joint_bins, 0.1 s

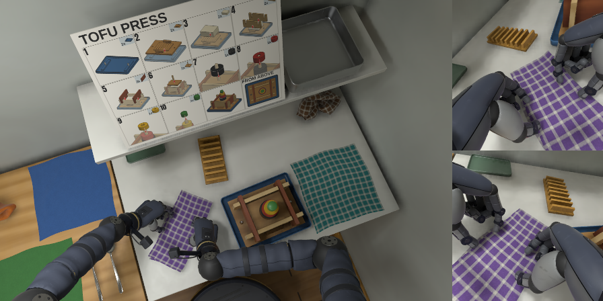R joints 35 23 -80 102 1 -80 118, 463 -17 25, 12 35 -93, 86 -51 -7, 20, tips 15 23 124, 15 71 125, 6 44 74, -10 40 66, -21 39 60. L joints 86 14 -146 70 16 20 105, 525 51 25, -32 -17 -93, -61 79 7, 20, tips 15 -23 124, 15 -71 125, 6 -44 74, -10 -41 65, -21 -39 59. Torso joints 795. Base. Camera 350 -80 1180, 27 -12 -96, -38 -92 1

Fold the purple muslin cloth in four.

127 127 128 127 127 127 129 53 128 128 128 128 128 128 128 128 128 128 128 128 128 128 128 126 129 132 126 119 129 134 53 128 128 128 128 128 128 128 128 128 128 128 128 128 128 128 128 128 128 128
